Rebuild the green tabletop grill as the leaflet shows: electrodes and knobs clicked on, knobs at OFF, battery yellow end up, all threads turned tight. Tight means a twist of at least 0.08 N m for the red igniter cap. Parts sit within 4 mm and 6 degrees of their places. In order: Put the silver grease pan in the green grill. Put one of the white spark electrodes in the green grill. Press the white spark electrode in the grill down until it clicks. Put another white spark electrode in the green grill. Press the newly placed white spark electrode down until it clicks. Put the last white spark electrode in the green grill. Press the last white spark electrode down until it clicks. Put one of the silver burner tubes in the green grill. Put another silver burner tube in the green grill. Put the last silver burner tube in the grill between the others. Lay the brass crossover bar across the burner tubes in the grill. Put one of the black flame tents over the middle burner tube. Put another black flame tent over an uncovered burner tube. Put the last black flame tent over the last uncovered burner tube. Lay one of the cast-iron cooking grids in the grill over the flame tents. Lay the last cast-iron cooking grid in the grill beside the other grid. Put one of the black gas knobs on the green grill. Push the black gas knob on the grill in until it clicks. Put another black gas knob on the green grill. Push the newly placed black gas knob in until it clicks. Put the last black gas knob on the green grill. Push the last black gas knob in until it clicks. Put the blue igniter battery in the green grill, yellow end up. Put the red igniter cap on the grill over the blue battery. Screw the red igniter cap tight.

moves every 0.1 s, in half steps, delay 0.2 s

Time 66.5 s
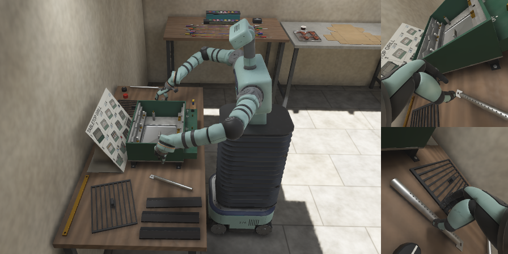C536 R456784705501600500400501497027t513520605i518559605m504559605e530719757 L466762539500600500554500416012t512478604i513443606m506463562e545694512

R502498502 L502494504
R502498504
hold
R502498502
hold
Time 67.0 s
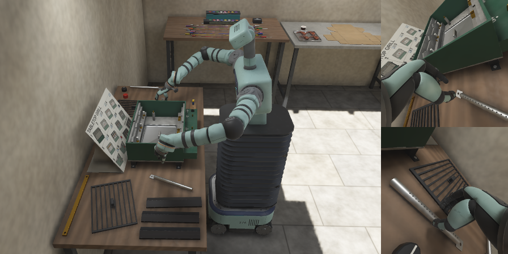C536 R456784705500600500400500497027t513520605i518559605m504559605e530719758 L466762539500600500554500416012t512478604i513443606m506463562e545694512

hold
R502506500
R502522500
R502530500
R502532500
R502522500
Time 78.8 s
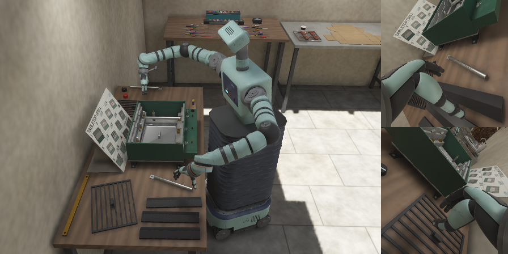C536 R430762700500600500498500400027t512520605i517559605m503560605e497709747 L497762501500600500580500439081t512511603i518411604m503411605e581693503

hold
hold
hold
hold
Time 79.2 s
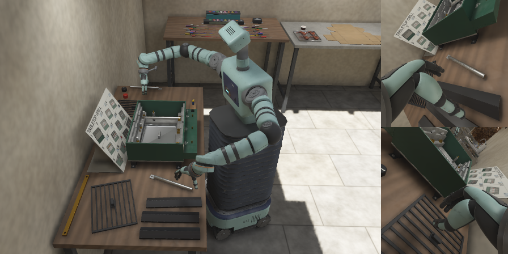C536 R431762700500600500498500400027t512520605i517559605m503560605e497709747 L498761501500600500580500440081t512511603i518411604m503411605e581694503

hold
hold
hold
hold
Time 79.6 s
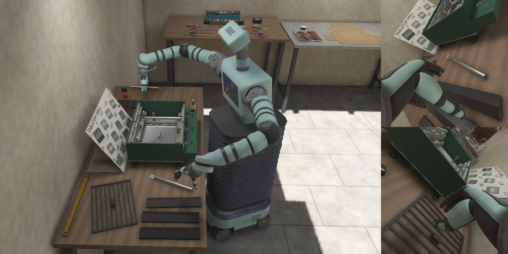C536 R431762700500600500498500400027t512520605i517559605m503560605e497709747 L498762501500600500580500439081t512511603i518411604m503411605e581694503

hold
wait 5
L493508515500518500500t500491501i500509501m500505500
L483520531500538500500t500485501i500514501m500510500
L474528541500554500500t500484501i500515501m500512500
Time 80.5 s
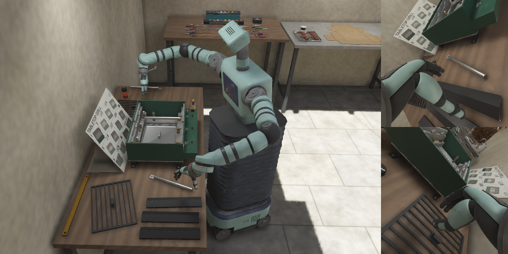C536 R431762700500600500498500400027t512520605i517559605m503560605e497709747 L498762501500600500580500439081t512511603i518411604m503411605e581694503

L468534550500566500500t500487500i500513500m500512500e426562510
L467538554500572500500t500487500i500513500m500512500e418578518
L469538555500570500500t500487500i500512500m500512500e418580528
L469538554500570500500t500492500i500507500m500512500e411568539
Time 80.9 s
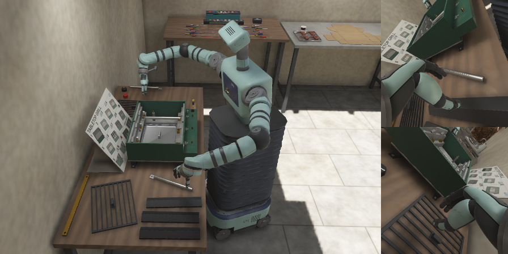C536 R431762700500600500498500400027t512520605i517559605m503560605e497709747 L493767508500600500556500417061t512496604i518425605m503421605e569703504

L469538554498570502500i500505500m500511500e407558549
L469536554498568502500t500497500i500503500m500505500e407548557
L470532551498564500500m500504500e412536564
L479524538498550500500t500499500m500501500e429526558
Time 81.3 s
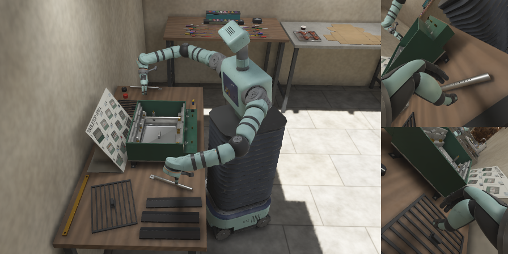C536 R431762700500600500498500400027t512520605i517559605m503560605e497709747 L484777522500600501499501400033t512484604i517438605m503437605e551718512

L486514526500534500500t501495499i500504499m500503499e452520547
L495506513500518500500t500499500i500501500m500501500
Lt501494499i500504499m500502499
Lt500501501i500498501m500499501
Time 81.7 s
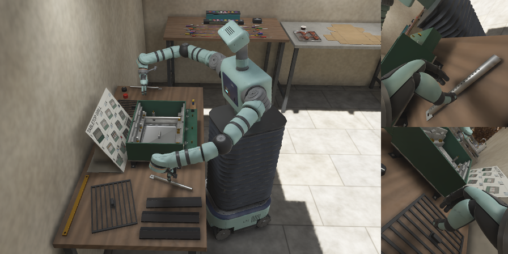C536 R430762701500600500498500400027t512520605i517559605m503560605e497709747 L479783530500600501461501408028t513481604i517441605m503441605e536724523

hold
hold
Lt500501500
L504498499
hold
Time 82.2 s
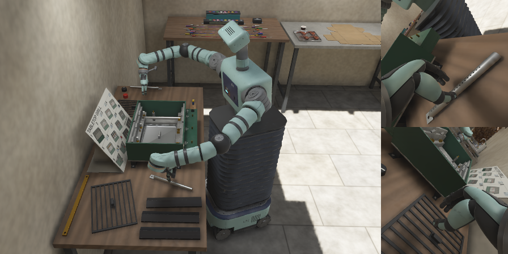C536 R431762700500600500498500400027t512520605i517559605m503560605e497709747 L479784531500600500459500409027t513481605i517441606m503441606e535724524

L504498499
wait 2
L504512499
L502528500
L502532500
L502528500
